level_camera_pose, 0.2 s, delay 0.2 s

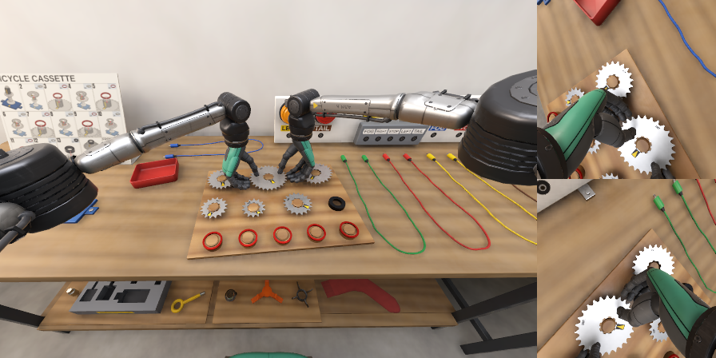R 56 367 443, -56 82 -12, 80 57 17, 19, tips 15 28 124, 21 63 125, 4 61 124, -12 65 122, -28 67 109. L -55 364 422, 56 82 12, 80 -57 17, 21, tips 15 -29 125, 21 -65 125, 4 -64 125, -12 -65 122, -27 -67 109. Base. Head 0 33. Camera 1277, 0 67 75, 100 0 0
R514592361444582488580557517019t500500500i500500500m500500500r500500500l500500500 L486591355556582512580443517021t500500500i500500500m500500500r500500500l500500500 B500500500 E500500

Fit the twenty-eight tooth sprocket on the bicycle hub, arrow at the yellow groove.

R514593361444582487580558517024i500504501m500507503 L486592356556582512580443517021i500501500m500499501
